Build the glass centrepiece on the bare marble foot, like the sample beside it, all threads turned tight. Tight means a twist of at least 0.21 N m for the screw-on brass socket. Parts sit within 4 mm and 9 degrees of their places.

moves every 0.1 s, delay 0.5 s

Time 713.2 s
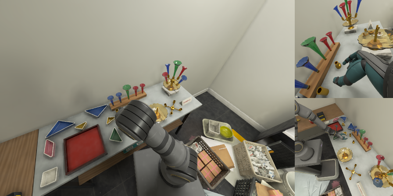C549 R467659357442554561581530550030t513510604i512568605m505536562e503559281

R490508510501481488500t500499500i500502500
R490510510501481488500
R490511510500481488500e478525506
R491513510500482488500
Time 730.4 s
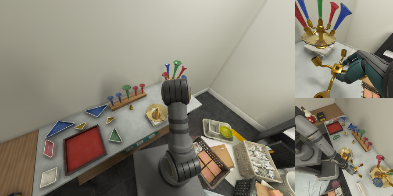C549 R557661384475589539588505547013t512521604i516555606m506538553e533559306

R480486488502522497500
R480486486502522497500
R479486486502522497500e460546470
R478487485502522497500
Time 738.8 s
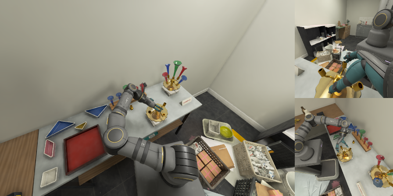C549 R519641357557573537555499417080t512490603i520589604m505587605e480599281

hold
hold
hold
hold
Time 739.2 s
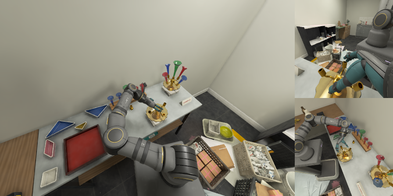C549 R519641357557573537555499417080t512490603i520589604m506589605e480599281

hold
hold
hold
hold
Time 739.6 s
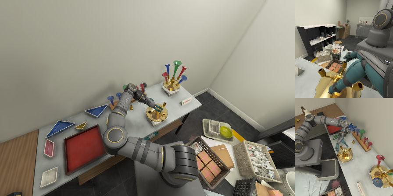C549 R519641357557573537555499417080t512490603i520589604m506589605e480599281

hold
hold
R496503502498495501500t500503501i500497501m500497500
R490507505495490502500i500496501m500496500
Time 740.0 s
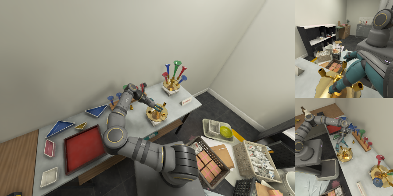C549 R519641357557573537555499417080t512490603i520589604m506589605e480599281

R484509508492484502500t500503501
R482509510491482502500t500504501i500496501m500497500
R482509511490480502500t500506502i500497501
R482508511490480502500t500504500i500496500m500497500
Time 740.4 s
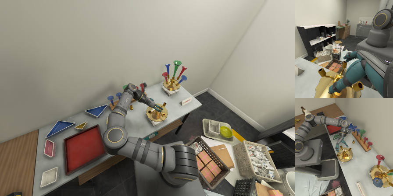C549 R519641357557573537555499417080t512490603i520589604m506589605e480599281

R482508510490480502500t500504501i500498501
R482508510490480502500t500510501i500495501m500494501
R482508510490480502500t500501500i500498500m500497501
R482509510490480502500t500503500m500497500
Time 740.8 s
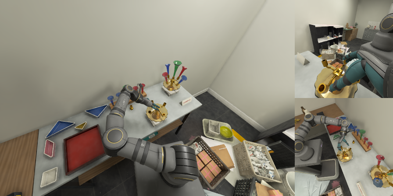C549 R513644360549578539569493428078t513494604i520584605m506585605e479599280

R482509510491480502500t500496499i500503499
R482509510491479502500t500500499i500498499m500497499
R483509509491479502500i500497500m500497500
R483510509491480502500t500502499i500496500m500496500
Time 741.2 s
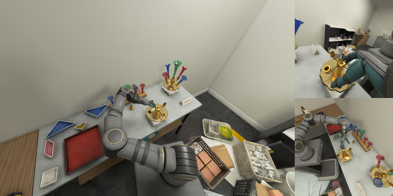C549 R506647365537584539585486449066t512502606i520580606m506580605e479598279

R483510509491480502500t500501500i500499500m500499500
R483510509491480502500t500508500i500495500m500496500
R483511509491480502500t500503500i500498500m500498500e501512512
R483511508491480502500t500503500e500515513
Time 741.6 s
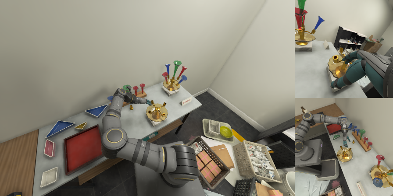C549 R498651368526589537595483473065t513501605i520579605m505578605e480596278

R484512508491480501500t501511500i500494500m500493500e501514514
R484512509491480501500t500503500i500496500m500496500
R484512509492480501500t500502500i500499500m500499500
R484512509492480501500t500508499i500496500m500495499
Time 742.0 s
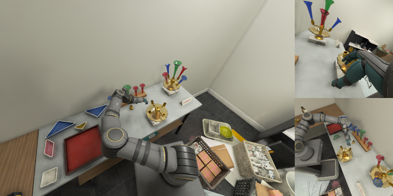C549 R491654372516594531599483499057t513505605i520575605m505574605e480595278

R485512508492480501500t499500500i500498500m500498500
R486513508491480501500t500504500i500497500m500497500
R487515508491480501500t500497500m500501501
R489516508491480501500
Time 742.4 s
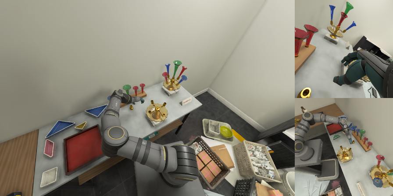C549 R484659375509597523596486524046t513511605i520570605m505569605e480594279

R491518507491480500500t500497500
R493519506491481500500
R497519504492483500500
R501517502494487500500
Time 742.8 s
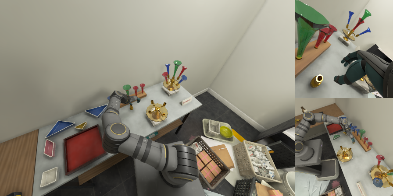C549 R476663378503599514587490549041t513514605i520568606m505567605e481593282

R505512500496492500500
R506506498
hold
hold
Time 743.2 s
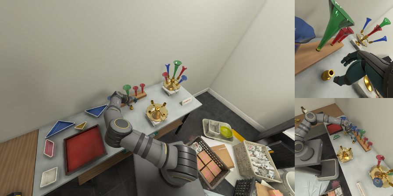C549 R471670381501600504572497569044t513511605i520568606m505568606e483593286

hold
hold
hold
hold
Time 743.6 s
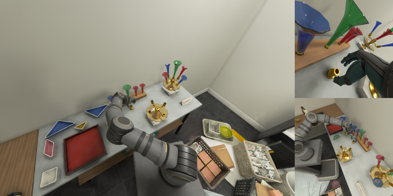C549 R469674381501600499564500577044t513511605i520568606m505568606e484593289

R511510497500502500500
R511519497
R511526497
R510526497t500503500i500497500m500497500
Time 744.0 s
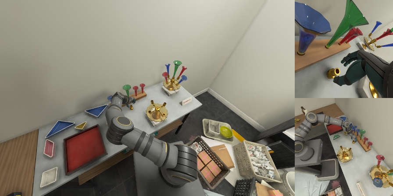C549 R469673381500600499564500577044t513511605i520568606m505568606e484593289

R510524497t500505500i500495500m500494500
R510521497t500505500i500495500
R510514497t500505500i500494500m500494500
Rt500504500i500494500m500494500
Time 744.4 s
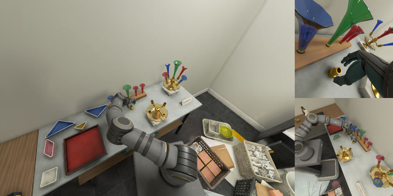C549 R469677381500600500565500576044t513511605i520568606m505568606e483595289

Rt500504500i500494500m500494500
R511500498500502499500t500504500i500494500m500494500
Rt500499500i500500499m500494500
Rt500505499i500497499m500498499
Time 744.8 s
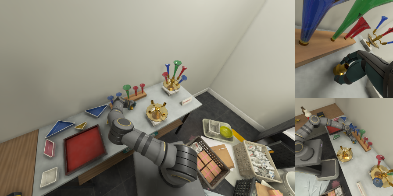C549 R469685381500600500565500576035t513515605i520563606m505562606e483600291

R512501497t501511498i499496499m500497498
Rt501514497i499494499m500496497
Rt501510498i499495499m500497498
Rt501510498i499494499m500495499
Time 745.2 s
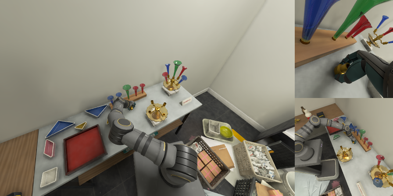C549 R469686381500600500565500576026t513518605i520557606m505557606e483601291

Rt501510498i499493499m500495499
R512499498t501511498
R512489497
R512477496500500499500t501512497
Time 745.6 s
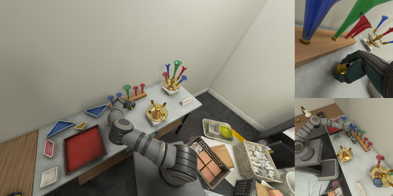C549 R469686381500600500565500576024t513519604i520557605m505556605e483601291

R515463493500497500500i499493498
R521456490500495500500
R531453485500495500500t502513497m499494498e501474483
R538454481500495499500t502514497i499492498
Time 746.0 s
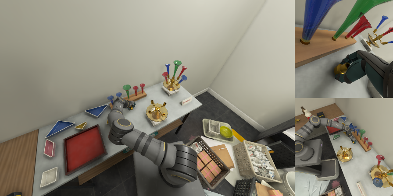C549 R469686381500600500565500576024t512519605i520556606m506556606e483601291

R541456478500495499500
R541458478500494500500
R544461478500494500500
R547463479500495500500
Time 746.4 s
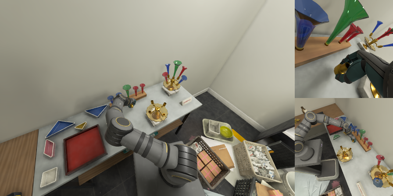C549 R472673379500600501561500579024t512519604i520556606m506556606e483592287

R550466479500495499500
R552469480500495500500
R555473481500496500500
R555478483500496500500
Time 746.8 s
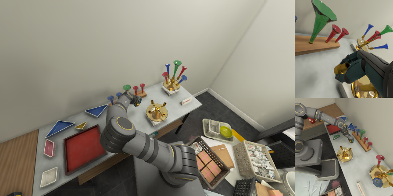C549 R485658372500600501556499583023t512520604i520557606m505555606e488576278

R551487486500497500500
R544495490500497500500
R533504494
R523509496
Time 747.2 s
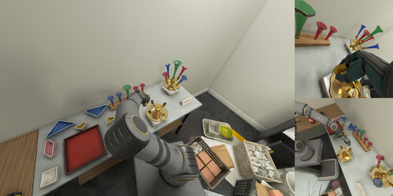C549 R502647364500600500550500587023t512520604i520557606m505555606e498561271

R513508498500499499500
hold
hold
hold
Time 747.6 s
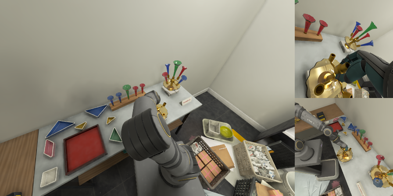C549 R518644360499600500547500588023t512520604i520557606m505555606e510552269

hold
hold
R503497500
hold
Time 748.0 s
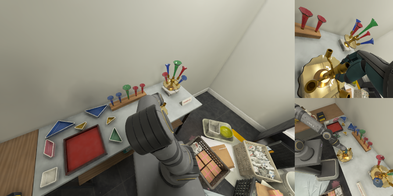C549 R522647359500600500546500589023t512520604i520557606m505555606e511551271

hold
hold
hold
hold
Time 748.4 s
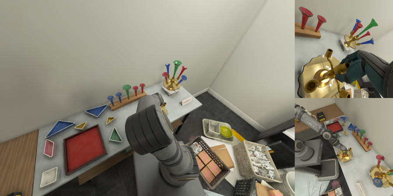C549 R522647359500600500546500589023t512520604i520557606m505555606e511551271

hold
R505501500
R506504500i499491497
R506507500
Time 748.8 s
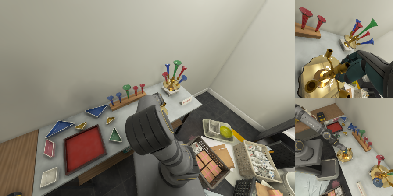C549 R522647359500600500546500589023t512520604i520557606m505555606e511551271

R504508500
hold
R503502499
hold
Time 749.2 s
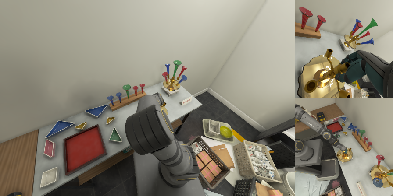C549 R522647359500600500546500589023t512520604i520557606m505555606e511551271

hold
hold
R502501500500506501500t501515496i498490497
R501503500500514501500t502516496
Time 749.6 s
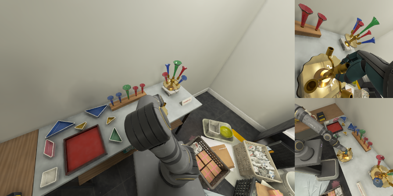C549 R523650359500600500546500589023t512520604i520556605m505555605e511552273

R501503500500531500500
R501502500500547500500i499489497
R501500499501558500500
R501500500501563500500
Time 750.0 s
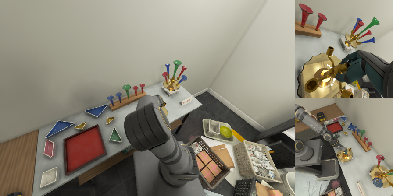C549 R522650359500600500546500589023t513520604i520556605m505555605e510552273

R502500500500563500500
R502501500500564500500
R502501500500564500500
R502501500500564500500
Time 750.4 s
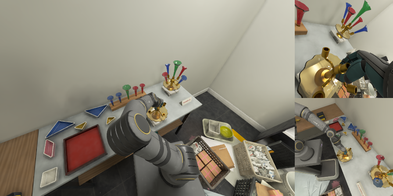C549 R522651359500600500577500564023t511520604i520556605m505555605e499560273

R503501500500563501500
R503501500500563501500t506516496i497489497m501494498
R503501500500564501500
R504501500500564501500
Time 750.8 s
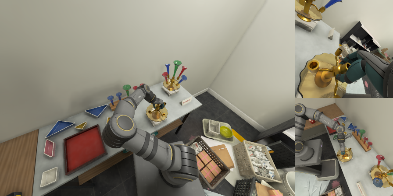C549 R522651359500600501600500492022t511520604i521556605m505555605e488577282

R504501501500564501500e523515533
R504501501500560501500e520511525
R504500500500542501500
R505500500500522500500
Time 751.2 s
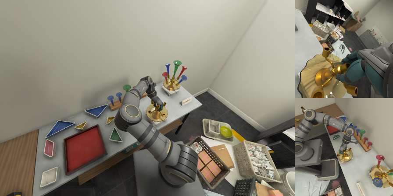C549 R522651359501600501566500425022t511520604i520556605m505555605e491585298

hold
hold
hold
R505501500501499501500t504512497i499492497m500495498
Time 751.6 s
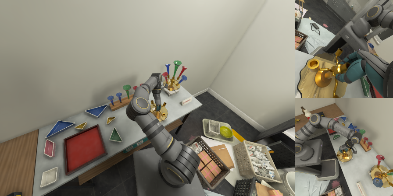C549 R522651359501600500498500400023t512520604i520556605m506555605e500588311

R505501500501498500500t501504499i500497499m500498499
R505501500501496500500t500499500i500501500m500501500
R504501500501492500500t500499500i500501500
R504501500501474500500t500498500i500502500m500502500
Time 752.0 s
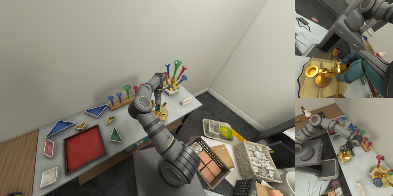C549 R522651359501600499487499401023t512520604i520556605m506555606e502588312

R504500500501454500500t501498500i500502500m500503500
R504500500501438500500t501495500i500506500m500507500e471505473
R503499499500433500500t501495500i500507500m500509499e468502465
R502499499500432500500m500507500
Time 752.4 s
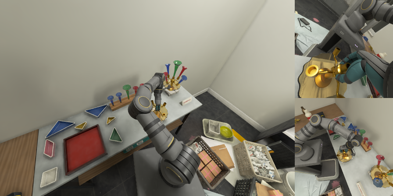C549 R522651359500600499489499401025t511519604i520558605m505556605e502588312

R501498500500432500500m500503500
R502499500501432500500
R502499501501432500500m500499500e483486448
R502499500501433500500
